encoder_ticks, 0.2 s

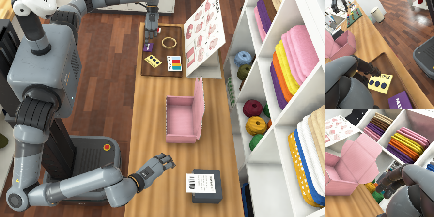R joints -18 40 23 132 86 -59 -33, 474 -303 985, 38 33 -86, 65 56 51, 59, tips 17 9 124, 27 85 125, 6 85 124, -16 85 121. L joints -5 69 13 94 107 -97 -85, 408 481 908, 0 -1 -100, -4 100 -1, 71, tips 17 13 122, 29 -105 124, 6 -44 75, -13 -40 67. Torso joints 654. Base. Camera 439 -703 1991, 4 55 -83, 100 1 5
1842,2508,2310,3550,3032,1380,1671,59,17,9,124,27,85,125,6,85,124,-16,85,121,1987,2833,2197,3117,3269,944,1080,71,17,13,122,29,-105,124,6,-44,75,-13,-40,67,654,0,0,2048

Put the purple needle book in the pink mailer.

1842,2508,2310,3551,3031,1380,1671,60,17,8,124,27,85,125,6,85,124,-16,84,121,1988,2833,2195,3117,3268,944,1080,70,17,11,122,29,-104,124,6,-44,75,-13,-40,67,654,0,0,2048
